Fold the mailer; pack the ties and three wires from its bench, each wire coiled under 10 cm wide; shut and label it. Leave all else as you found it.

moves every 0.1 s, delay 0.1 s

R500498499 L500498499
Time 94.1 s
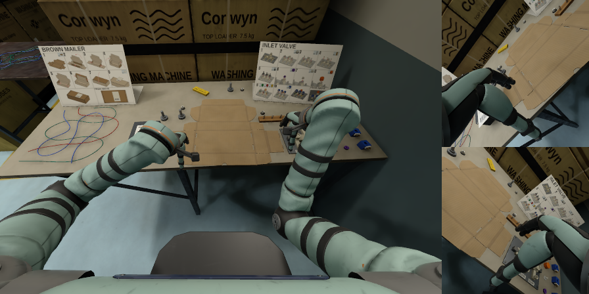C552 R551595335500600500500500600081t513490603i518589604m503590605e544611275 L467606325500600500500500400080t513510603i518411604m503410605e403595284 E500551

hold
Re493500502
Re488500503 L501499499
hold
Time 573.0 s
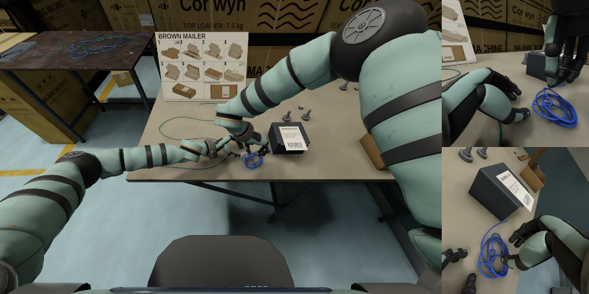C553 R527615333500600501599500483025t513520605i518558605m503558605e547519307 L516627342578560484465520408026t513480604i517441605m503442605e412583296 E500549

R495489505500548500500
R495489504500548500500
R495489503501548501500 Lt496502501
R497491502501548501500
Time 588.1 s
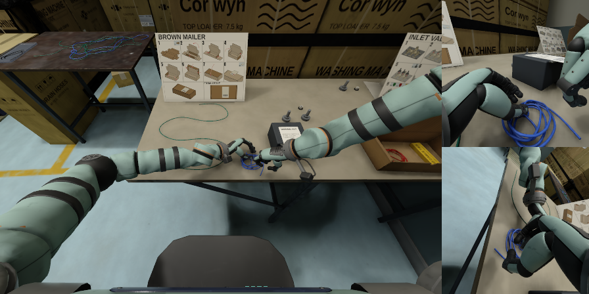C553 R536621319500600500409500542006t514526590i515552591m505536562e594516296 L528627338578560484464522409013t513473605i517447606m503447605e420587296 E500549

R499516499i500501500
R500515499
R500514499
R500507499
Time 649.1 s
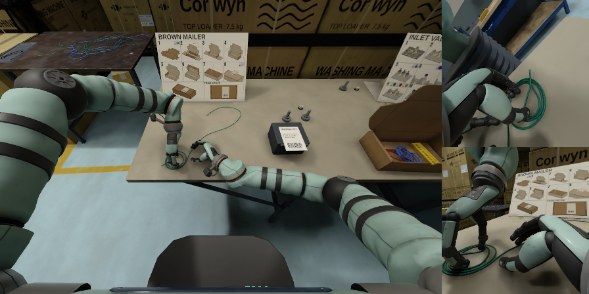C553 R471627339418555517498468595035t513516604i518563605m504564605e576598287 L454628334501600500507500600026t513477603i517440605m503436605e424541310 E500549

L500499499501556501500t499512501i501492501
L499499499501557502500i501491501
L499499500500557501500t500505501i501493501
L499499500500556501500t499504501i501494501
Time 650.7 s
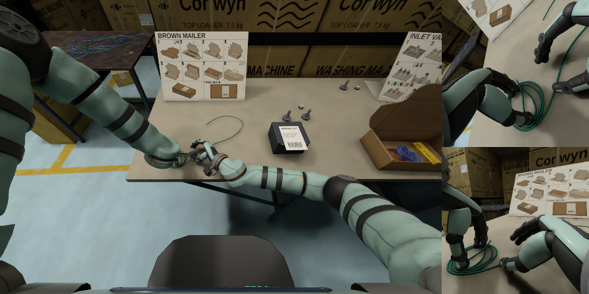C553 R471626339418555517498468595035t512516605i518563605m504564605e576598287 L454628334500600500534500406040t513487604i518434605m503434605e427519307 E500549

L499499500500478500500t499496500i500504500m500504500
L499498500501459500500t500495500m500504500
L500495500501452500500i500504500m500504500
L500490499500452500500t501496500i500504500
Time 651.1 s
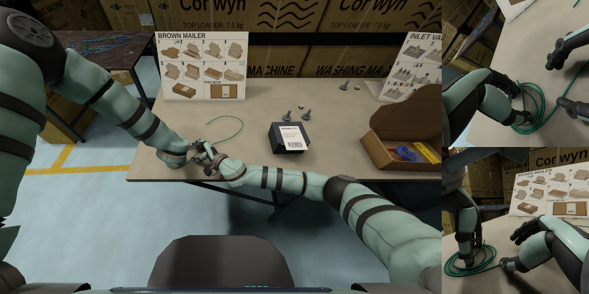C553 R471626339418555517498468595035t512516604i518563605m504564605e577598287 L454627334500600500568500427034t512484604i518437605m503438605e430521308 E500549

L500483499500453500500t501495499
L500477500500453500500t502484496i499510498m500505499
L501478502500449500500t500499500i499500500m500500501
L503481505500444500500t500492498i500505499m500503499e501515504
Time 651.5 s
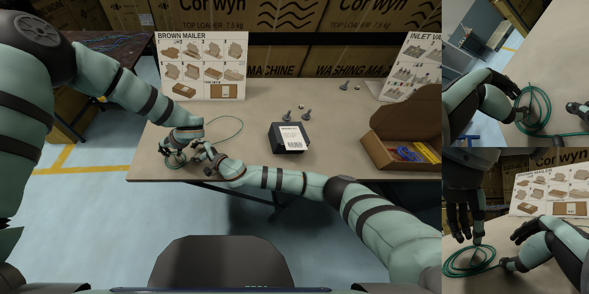C553 R471626339418555517498468595035t513515604i518563605m504564605e576598287 L454620334501600500599499489019t514474603i518444604m503442604e433522308 E500549

L504484506500442500500t499508502i500496502m500498501
L504484506499443500500
L504484506499444500500i500497501
L503485505500444500500
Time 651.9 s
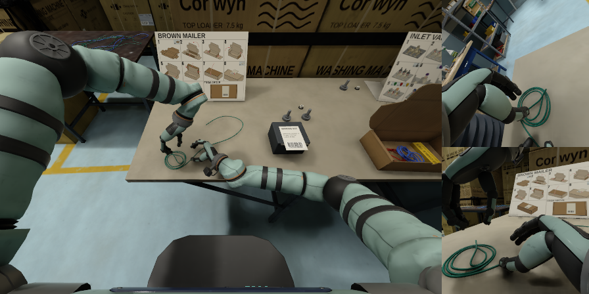C553 R471626339418555517498468595035t513515604i518563605m504564605e576598287 L456613337500600500573500569025t513479604i517441606m503441605e432528309 E500549

L502487504500444500500
L502490503500444499500
L500494502500444499500
L499497500500443500500
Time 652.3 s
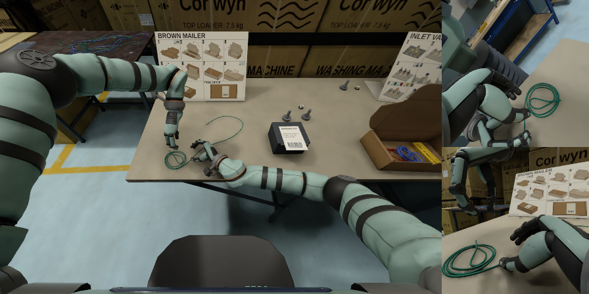C553 R471626339418555517498468595035t513515604i518563605m504564605e576598287 L457609339500600500496500600028t513481605i518441605m503440606e424534309 E500549

L499499499500443500500
L499499498501448499500
L500498498501467499500
L500498498500488499500
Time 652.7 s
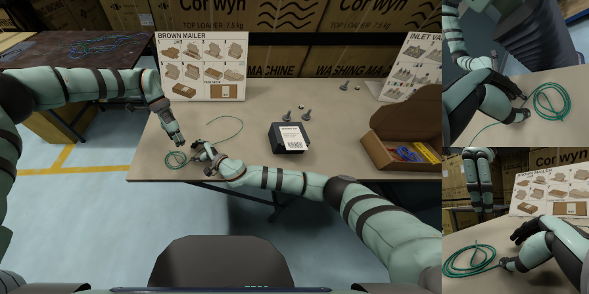C553 R471626339418555517498468595035t512515604i518563605m504564605e577598287 L457609339499600500426499567028t513481605i518441605m503440606e406537303 E500549

L501499499
hold
L501500498500497500500t500496500i500503500m500503500
Rt498498500 L499507494501480500500t500494500i500505500m500506500e484500490
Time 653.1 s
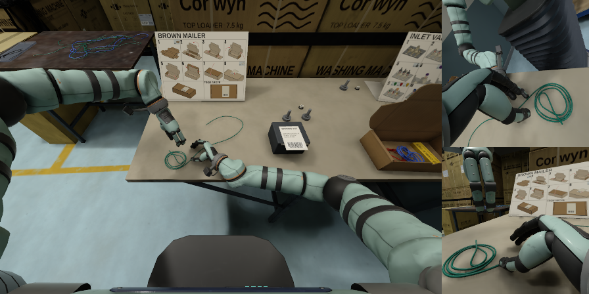C553 R471626339418555517498468595035t513515604i518563605m504564605e576598287 L457609339500600500423500563028t513481605i518441605m503440606e403538302 E500549

L498515490501462500500i500505500
L497518488500453499500t500497499i500502499m500501499
L498518488500452499500t501489497i500508498m500504498
L499517490501455500500t500498500i500502500m500501500
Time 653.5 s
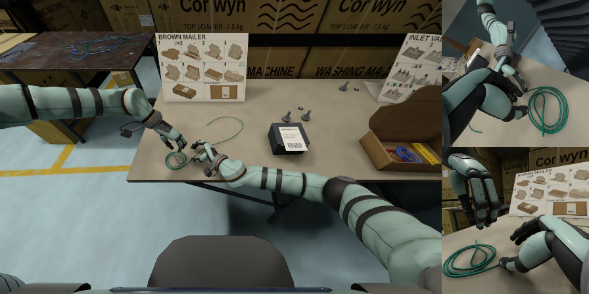C553 R471627339418555517498468595035t513516604i518563605m504564605e577598287 L456616336499600500401499512017t513475604i518446605m503445605e393539295 E500549

L500515491501460500500t501491497i500507498m500505499
Re499500501 L502512491501465499500t502485494i499510496m500506498e521461509
L504506492500472498500t500504501i500498501m500500501e549446522
L502501495500476498500e555452521
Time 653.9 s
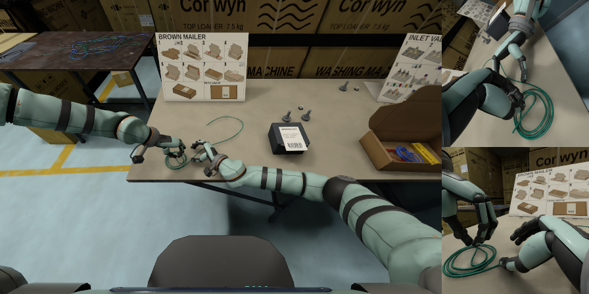C553 R471627339418555517498468595035t513516604i518563605m504564605e577598287 L457623333500600500410500456000t514463601i517454602m503451603e393529293 E500549

L498500500501476500500e536476512
Rt497498500 L497504499500479502500e515495506
L497512498500488502500e504510506
L500515498500504500500t500504501i500496500m500496500e491520503
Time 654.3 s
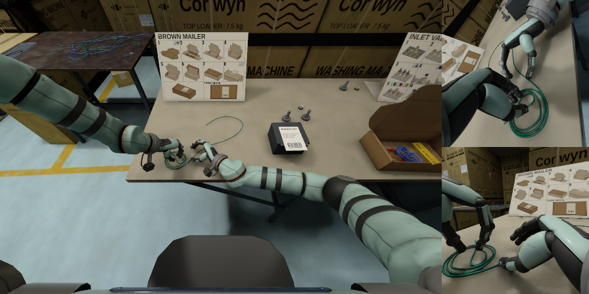C553 R471627339418555517498468595035t513515604i518563605m504564605e576598287 L456625332500600500429500430013t513474604i518448605m503448606e407516299 E500549

Rt497498500 L502509499500528499500t500509500i500491500m500491500e466533492
L501502500500548500500t500512500i500487500m500487500e452548482
L495500502501555501500t499512500m500490500
L493500503501557500500t499510500i500492500m500491500
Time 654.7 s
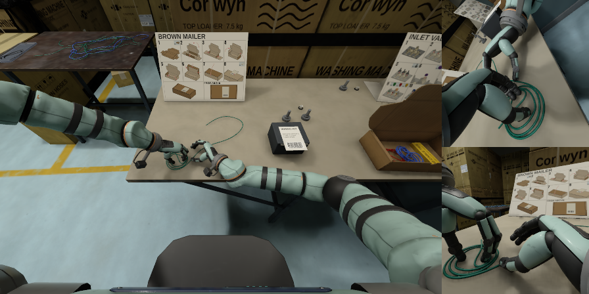C553 R471627340418555517498467595035t512515604i518563605m504564605e576599287 L456629332499600500404499472031t514482604i517438605m503439605e396530297 E500549

L496500501500557500500t499506500m500494500
L500500501500557500500t499505500m500495500
Rt498497500 L501500501500557500500i501498500
L500500501499556501500t499505500
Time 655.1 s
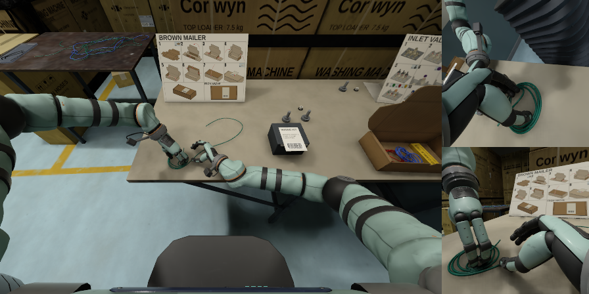C553 R471627340418555517498468595035t513516604i518563605m504564605e576598287 L455629333501600501416500554039t513486604i517434605m503433605e398544299 E500549

L499500501500556501500
L499500501500557501500t498505500
L500500501500557502500t497505500m500499500
L500500501500557502500e545489510
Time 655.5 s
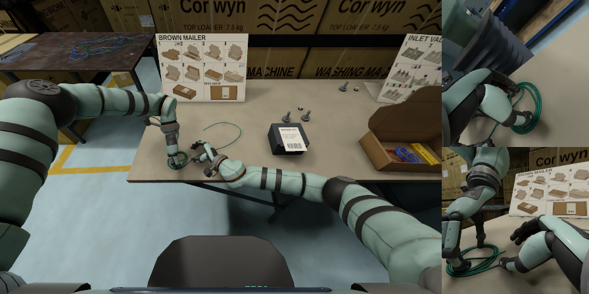C553 R471627340418555517498468595035t513515604i518563605m504564605e576598287 L454629334501600500485500599041t514487604i517434605m503433605e417545308 E500549

L499500500501558501500m500499501
L499499499501558501500m500499501
Rt496498500 L499499500501557501500t499500501i501500501
L499500500501557501500t500493500i500503500m500501500
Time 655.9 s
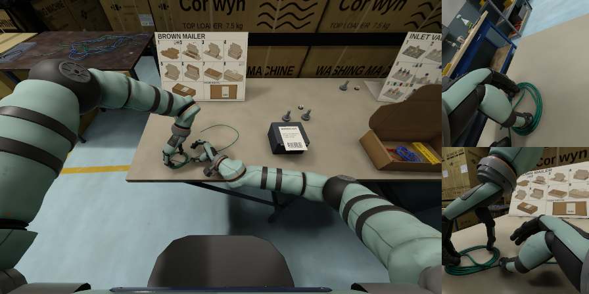C553 R471627339418555517498468595036t513515604i518563605m504564605e576598287 L454628334501600500565499576042t513489604i518434605m503434605e432538311 E500549

L499500499501557501500t500488499i500506500m500501500
L499500499501557501500i500507499m500502499
L499500500500557501500t500494499m500502500
Rt497499501 L500499500500556501500t500507501i501496501m500499501
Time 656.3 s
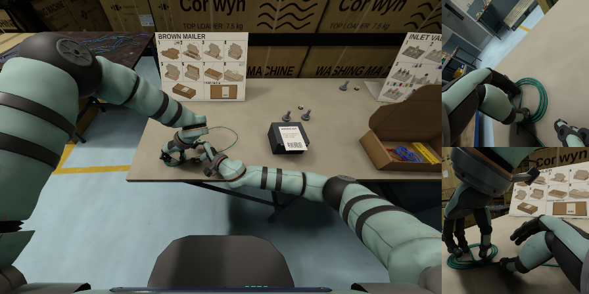C553 R471626339418555517498468595035t512515604i518563605m504564605e576598287 L454628334500600500600500499028t513479604i517439605m503436604e438529310 E500549

L500499499500556500500t500509501i501493501e486488497
L500499499500556500500t499511501m500497501
L499500499501556499500t499510500i500495500m500496500e478489495
L499500498500548499500t498510500e472494495
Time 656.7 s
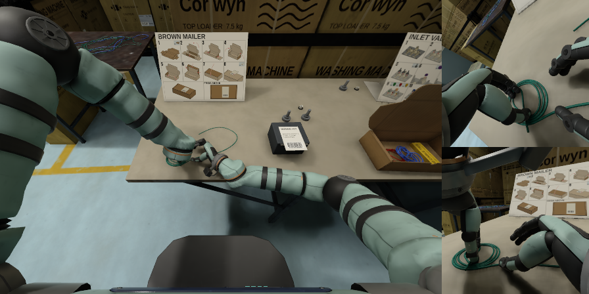C553 R471626339418555517498468595035t513515605i518563605m504564605e576598287 L454628335499600500564501423033t514482604i518436605m503437605e435521308 E500549

L499499498500527500500t497510500i500496500
Rt496498499 Lt496511501m500495501
Lt495511500
L500500499t495511500m500494501
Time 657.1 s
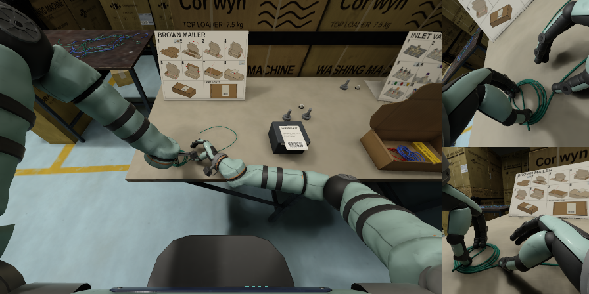C553 R471626339418555517498468595036t513515605i518563605m504564605e577597287 L454627334499600500534500406036t515484604i517434605m504437604e428518306 E500549

Lt495512500
L499499499500499499500t497506501i501499500m500497501
L499499500500483499500t499499501i500504500m500503501
L500499500500462500500t500497501i500505500
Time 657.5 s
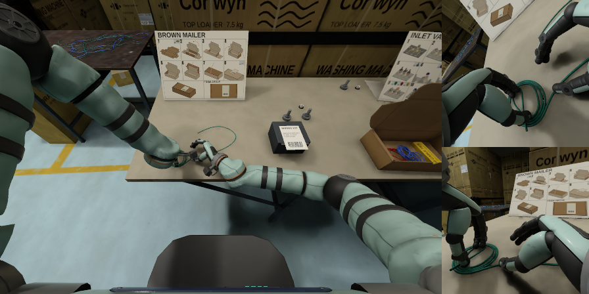C553 R471626339418555517498468595036t513515604i518563605m504564605e576598287 L454627334500600500538500408036t512485604i518434605m504437604e428519306 E500549

Rt496500499 L500496500500453500500m500503501
Rt497500500 L501492499500452500500t501497499i500501500m500501500
L501484499500453500500t502485497i500509499m500505499
L500478499500453500500t500499500i501500500m500501500
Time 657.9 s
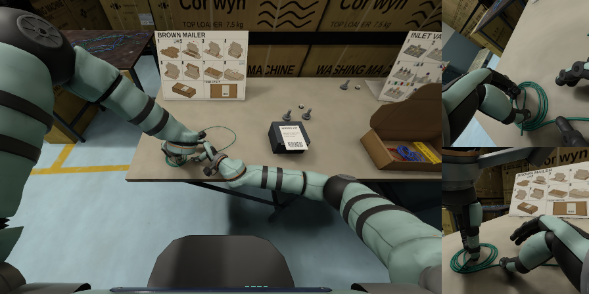C553 R471626339418555517498468595035t513515604i518563605m504564605e576598287 L454625334500600500588500452030t513481604i518439605m504439605e433522308 E500549

L501478501500450500500t501492498i500505499m500503499
L502481504500446500500t499506501i500498500m500499500
L503483506499444500500
L504484507499443500500i500498501
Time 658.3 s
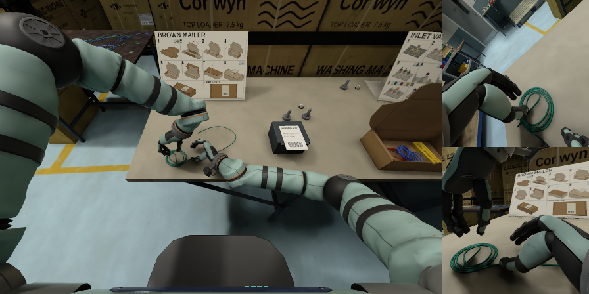C553 R471626339418555517498468595035t513516604i518563605m504564605e576598287 L455616335500600501596500527022t513476604i518442605m504442605e434523309 E500549

L504484507500443500500
L504485506500444500500
L503487504500444499500
L501489504500444499500
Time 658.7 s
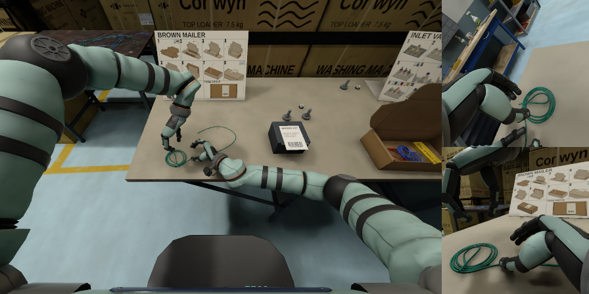C553 R471626339418555517498468595035t513516604i518563605m504564605e576597287 L457610338500600500541500591027t512480604i518441605m504441605e432529310 E500549

L500493502500444500500
L499497500500444500500
L499499499501444499500
L499499499501445499500
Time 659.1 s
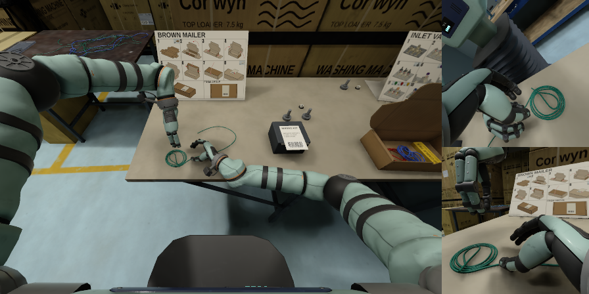C553 R471626339418555517498468595035t513516604i518563605m504564605e577597287 L457608339499600500458500591027t512481604i518441605m504441605e417534307 E500549

L500498499500462499500
L500498498500485499500
hold
hold
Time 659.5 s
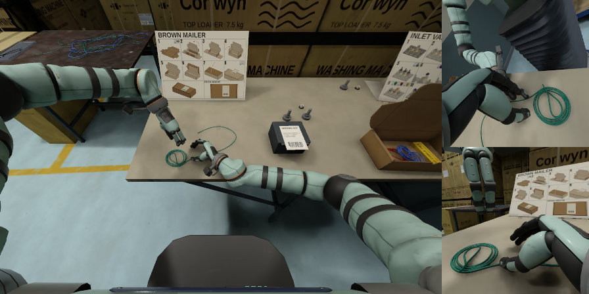C553 R471626339418555517498468595035t512516604i518563605m504564605e577597287 L457608339500600500423500564027t512481604i518441605m504441605e404535302 E500549

R501500500 L499508498500480500500t500498500i500502500m500501500
R502500499t497499500 L496516496500459500500t500495500i500506500m500504500
R502499499 L495518494501452500500
R502499499 L496517494501451500500t500495500i500505500m500504500
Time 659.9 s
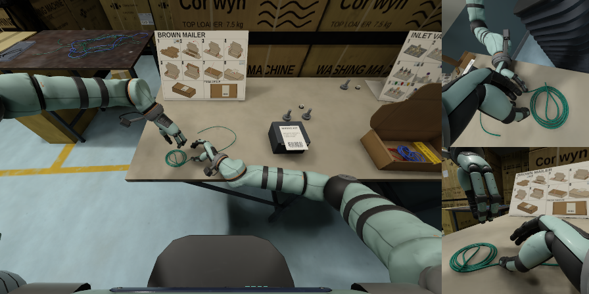C553 R472626339418555517498468595034t513516605i518563605m504564605e577598287 L456613338499600500404499530022t512478604i518444606m504443605e397536298 E500549

R503499499 L497518495501451499500t501500500i500502500m500499501
Rt496498499 L498517495501452499500t501493498i500506498m500502499
R503499500 L501512495500461499500t500499500i500501500m500502500
Rt496497500 L503505496500470499500t500496499i500503499m500502499
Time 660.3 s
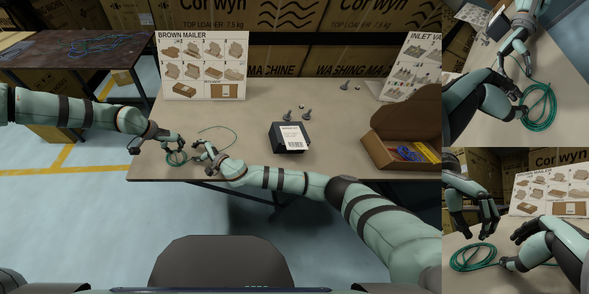C553 R472626339418555517498468595034t513516604i518563605m504564605e578598287 L455621337500600499409499460013t513473604i518449605m504445605e391531292 E500549

L501502497501473499500t501491497i500506498m500503499e551458519
L498503499501477500500t500502501i500498501m500500501e533481512
L497511500501488502500t500501500i500499500m500500501e512504508
L499516498500506501500t499503501e489521502
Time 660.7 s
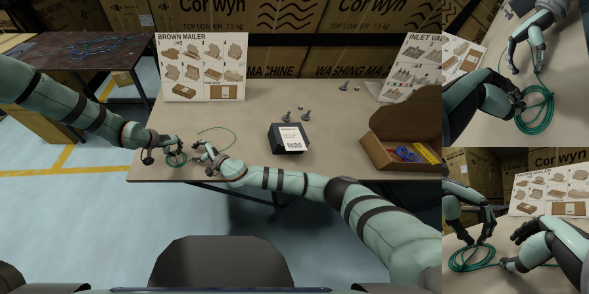C553 R472627339418554517498468595035t513516604i518563605m504564605e577598287 L454625337501600500429501430008t513470603i518451605m504447605e407517299 E500549

Re499501500 L503508497500531500500t500505500i500495500m500496500e460541489
L501502497500549501500t500512501i500488501m500490500e447557479
L494499499501555501500t500515501i500485501m500490501
L494499499501557500500t499514501i500486501m500488501
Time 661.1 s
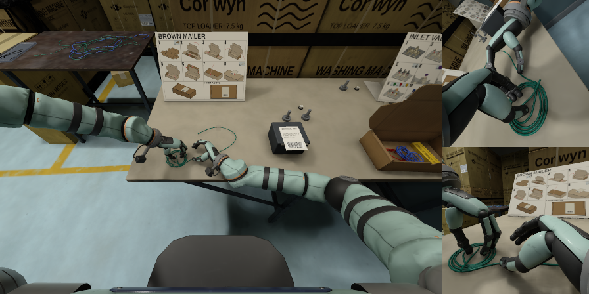C553 R473626339418555517498468595034t513516604i518563605m504564605e578598287 L455628336499600500404499473022t513478604i518444605m504442605e395532296 E500549

L499500498500557499500t500508500i500489500m500491500
L502500497500557500500t500506500i500493500m500492500e533514523
L501500497500557500500t500506500
L501500497500558501500t498506500
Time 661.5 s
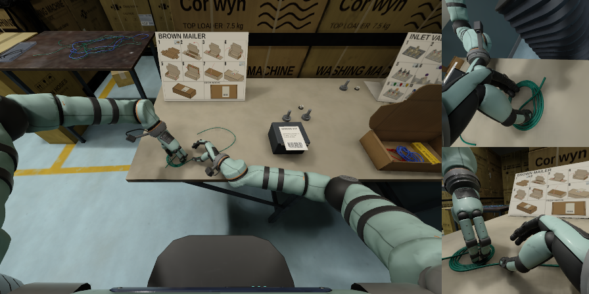C553 R472627339418555517498468595035t513516604i518563605m504564605e578598287 L454628335500600501417500555039t514484604i517432605m504433605e398545299 E500549

L501500497500557501500t498506500i501498500
L500500497500557501500t497506501i501499500
L499500497500558502500t498506501
Rt496497500 L499500497500558502500t499500500i501500500m500498500
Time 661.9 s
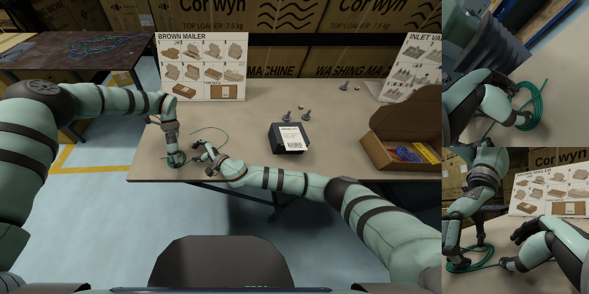C553 R472627339418555517498468595035t513516604i518563605m504564605e577598286 L454628334501600500487500599041t514486604i517432605m504433605e416545308 E500549

L500500498500557501500t499494499i501504500m500501500e538485506
L500500498501558501500t499490499i500506500m500502500
L499500499501558502500
L499500500501558501500t500496500m500502500
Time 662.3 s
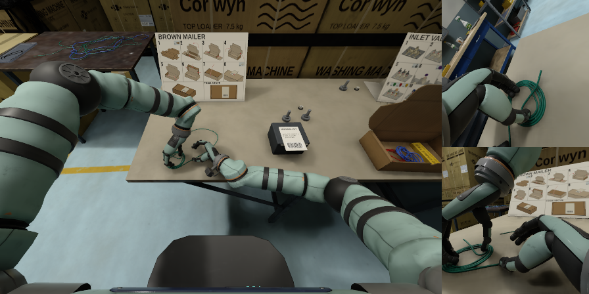C553 R472627339418555517498468595035t513516604i518563605m504564605e577598287 L454628334501600500567499574032t513480604i517435605m504435604e431539311 E500549

L499499501500557501500t499507501i501499501m500500501
L499499501500557501500t499509501i501496501m500499501
L500500500501557500500
Rt497497500 L500500499501556500500t499507500i501495500m500499500
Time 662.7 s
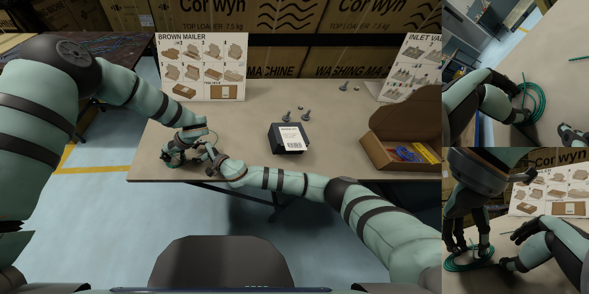C553 R472627339418555517498468595035t513516604i518563605m504564605e577598287 L454628335500600500600500497033t514482604i517437605m504436605e437529310 E500549

L499500499500556500500t499507500e492485496
L499500499500556500500t498507500i502495500m500498500
L500499499500556500500t497508500i502494500e481487495
L500499498500548500500t497508500e472497496
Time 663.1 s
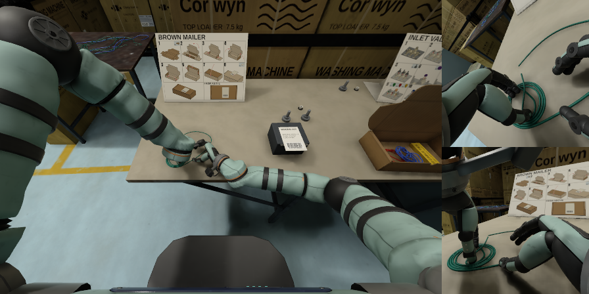C553 R472627340418555517498468595036t513515604i518563605m504564605e577598287 L454629335500600500563500423035t514483604i518436605m504436605e435521308 E500549

Re500500501 L499499498500526499500t497509500m499498500
Li501494501m499497501
Lt497509501m499498501
Li500494501
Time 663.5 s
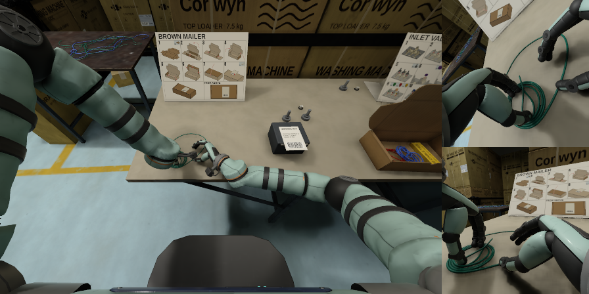C553 R472627339418555517498468595035t513516604i518563605m504564605e577598287 L454628334500600500534500406038t513485604i519436605m504434605e428519307 E500549

Lt498509501
Rt496498500 L500500500500492500500t500499500i500502500m500504500
L500499500500472500500t500496500i500504500m500505500
L499497500500456500500t501495500
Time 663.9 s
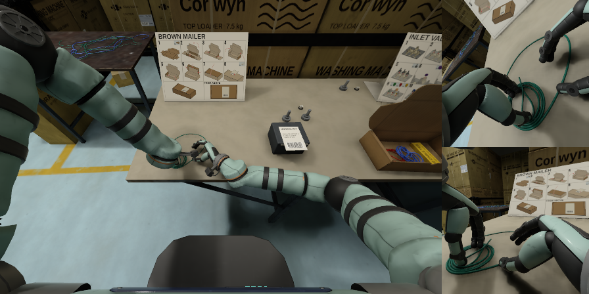C553 R472627339418555517498468595035t513515604i518563605m504564605e577598287 L454628334500600500543500410037t512486605i518437605m503435605e428520307 E500549

L500494499500452500500m500501500
L501488499500453500500t502485497i499510498m500504499
L500480499500453500500t500497500i500502500m500501500
L500477501500451500500t500502500i500499500
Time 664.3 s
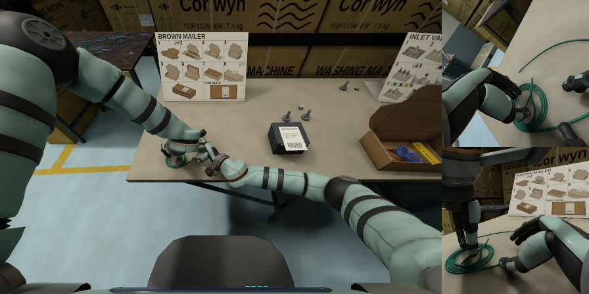C553 R472627339418555517498468595035t513515604i518563605m504564605e577598287 L454625334500600500591500459022t513476604i518444605m503440605e433523308 E500549

L502479503500447500500
L504482505500444500500
L504484506500443500500
Rt497499500 L504484506500444500500
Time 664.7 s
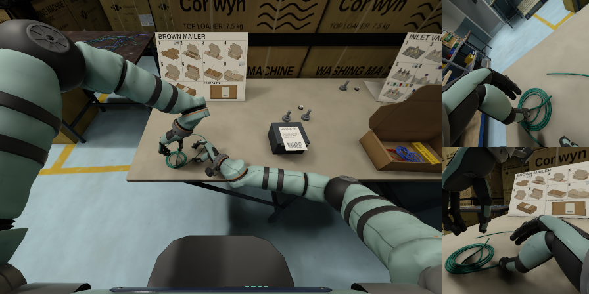C553 R472627339418555517498468595035t513515604i518563605m504564605e577598287 L455617336500600501592500538028t513481604i518441605m503440605e434525309 E500549

L503484506499444500500
L503485506500444499500
Rt496499500 L502488505500444499500
L501491503500444500500
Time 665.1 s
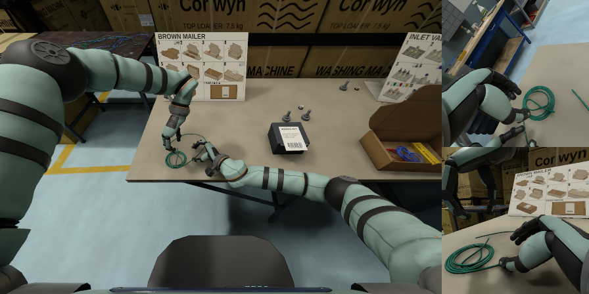C553 R472627339418555517498468595035t513515604i518563605m504564605e577598287 L457610339500600501531499595028t513481604i518440605m503440605e430530310 E500549

L500495501500444500500
L499498499500444499500
L498499498500444499500
L499499499500452499500
